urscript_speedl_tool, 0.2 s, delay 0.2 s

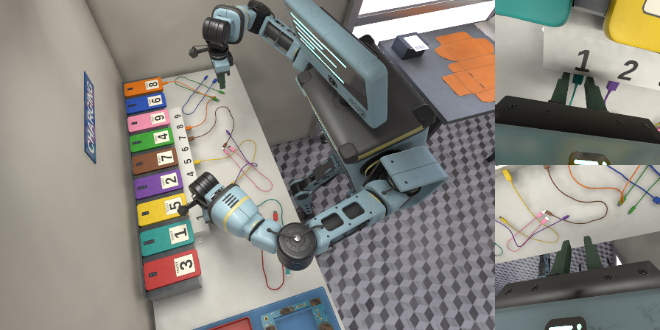R -98 761 834, 0 100 -1, -28 1 96, 23. L -127 967 391, -1 100 -2, -27 1 96, 27. Base. Camera 1857, 0 85 53, 100 0 0

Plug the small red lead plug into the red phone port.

speedl(in_tool([0.000, 0.000, 0.000, 0.00, 0.00, 0.00]), a=5) # right
rq_move(201) # right
speedl(in_tool([-0.002, -0.003, -0.102, 0.00, 0.00, 0.00]), a=5) # left
rq_move(193) # left
set_base([0.000, 0.000, 0.00])
